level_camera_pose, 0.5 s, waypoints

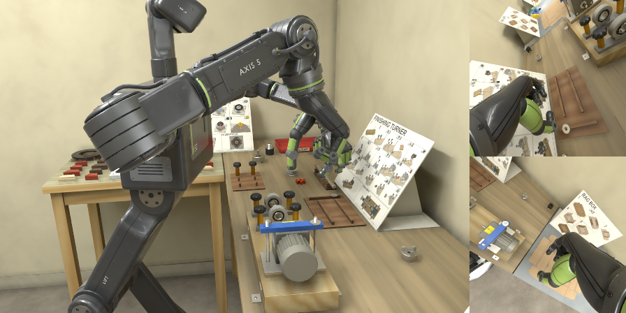R 119 238 686, -34 94 -4, 93 34 10, 26, tips 15 18 124, 15 75 126, 7 44 74, -10 40 66, -22 39 60. L 308 466 1288, 3 100 0, -27 0 96, 19, tips 16 -23 106, 17 -70 107, 7 -43 74, -10 -40 66, -21 -39 59. Base. Camera 1407, -1 29 96, 100 5 0
R530559422466594496593534510026t500500500i500500500m500500500r500500500l500500500 L577617572503600500473500596019t500500500i500500500m500500500r500500500l500500500 B500500500

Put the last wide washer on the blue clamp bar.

L581636584500600500452500588019r500499499l499500500
